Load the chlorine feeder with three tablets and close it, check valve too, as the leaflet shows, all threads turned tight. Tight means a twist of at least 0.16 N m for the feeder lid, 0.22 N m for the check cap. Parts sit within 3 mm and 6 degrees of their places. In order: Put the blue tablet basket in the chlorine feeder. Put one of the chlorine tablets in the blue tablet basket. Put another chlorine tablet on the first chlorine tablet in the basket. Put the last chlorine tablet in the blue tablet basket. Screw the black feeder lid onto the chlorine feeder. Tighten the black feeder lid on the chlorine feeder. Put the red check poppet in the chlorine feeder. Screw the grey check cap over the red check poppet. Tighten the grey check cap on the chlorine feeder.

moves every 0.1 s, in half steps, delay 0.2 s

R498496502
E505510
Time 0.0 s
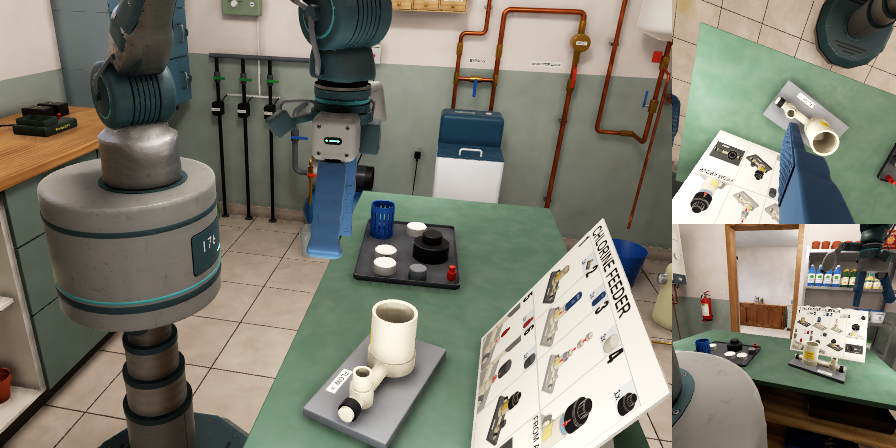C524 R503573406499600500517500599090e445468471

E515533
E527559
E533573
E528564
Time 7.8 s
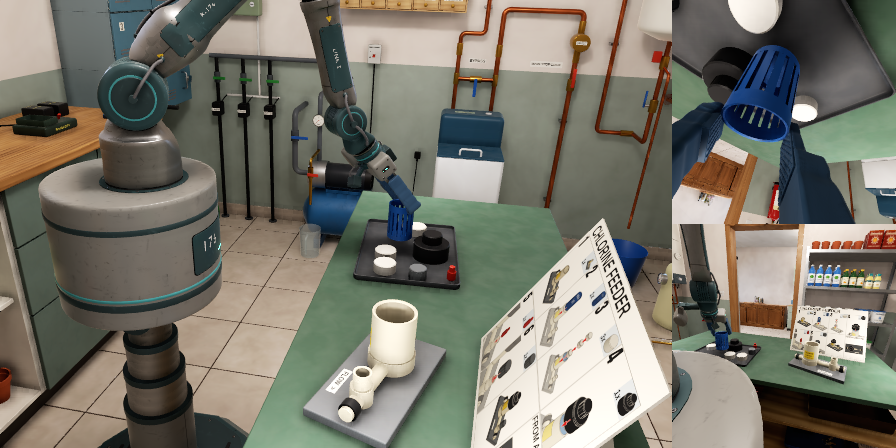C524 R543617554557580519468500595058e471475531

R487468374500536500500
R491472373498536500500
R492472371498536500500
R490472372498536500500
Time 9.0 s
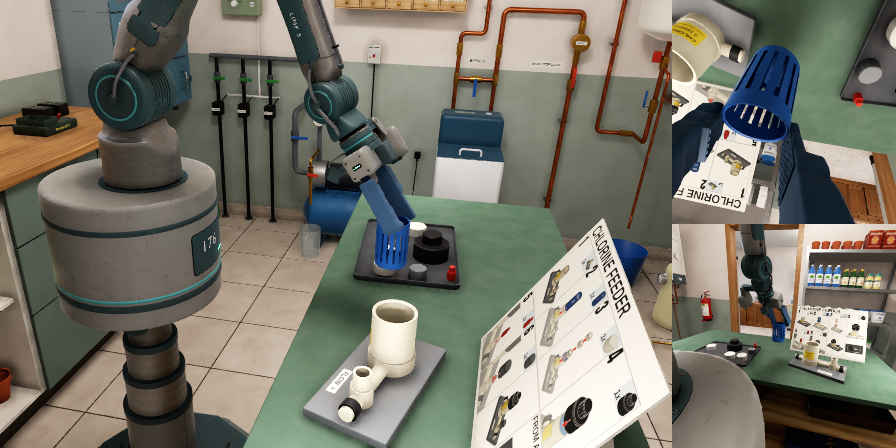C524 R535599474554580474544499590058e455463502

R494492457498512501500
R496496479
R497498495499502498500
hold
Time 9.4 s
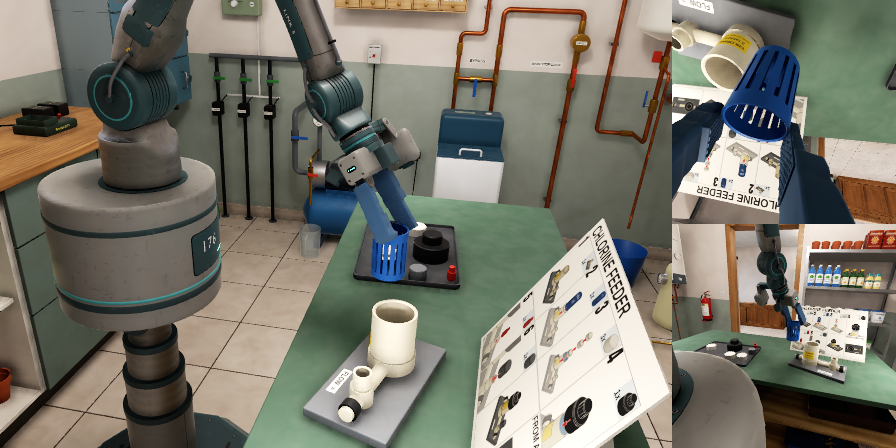C524 R534597461550580467555500584058e454463499

hold
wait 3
R499498503
hold
hold
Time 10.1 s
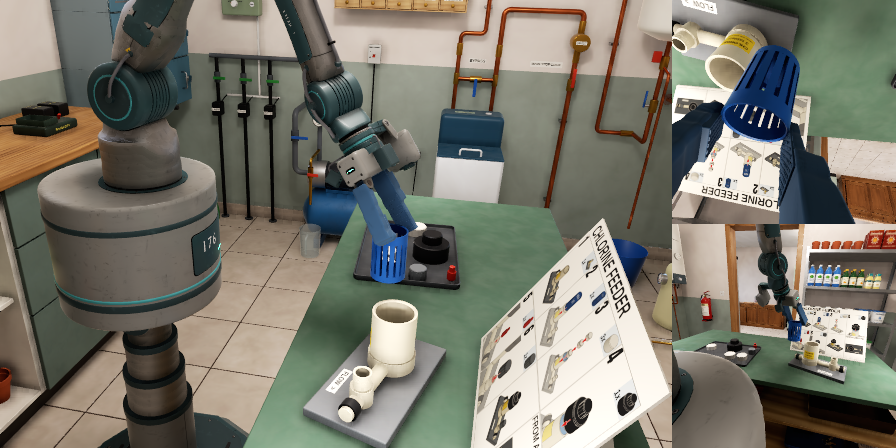C524 R534597461551580467555500583058e454463499

hold
R497498485
R498498468
R500500445
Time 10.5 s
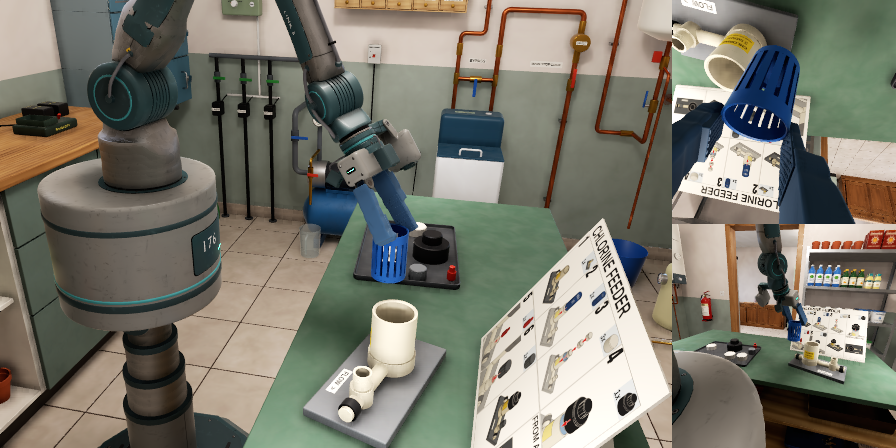C524 R534597460551580467555500583058e455463498

R501500430
R500502423
R500502428
R500510452
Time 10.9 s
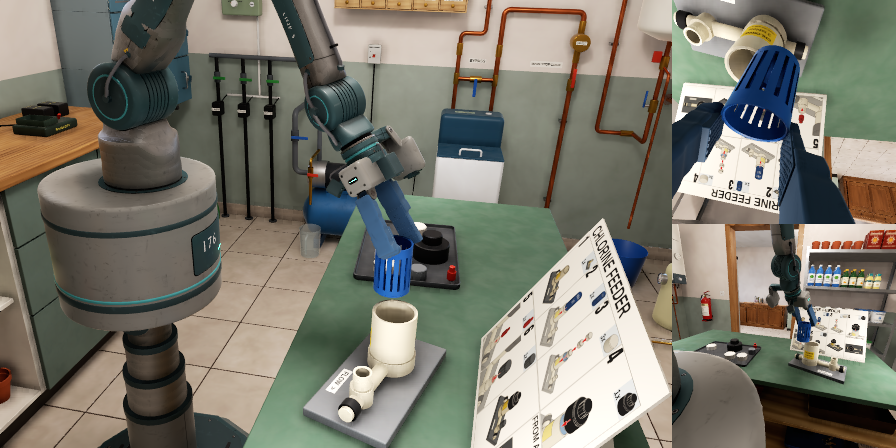C524 R535597446551580467555499584058e455465491

R497516478
R498518494
R498520501
R498530501
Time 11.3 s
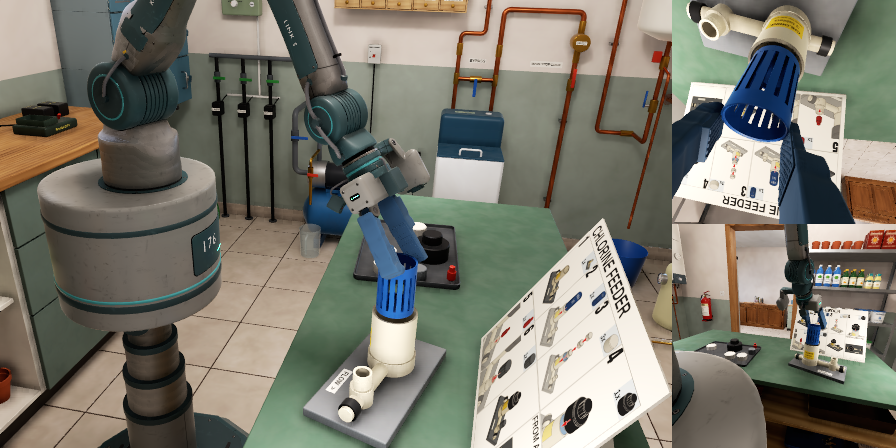C524 R535601439551580467555500583058e457468486

R497542502
R498548501
R498548504
R498540504
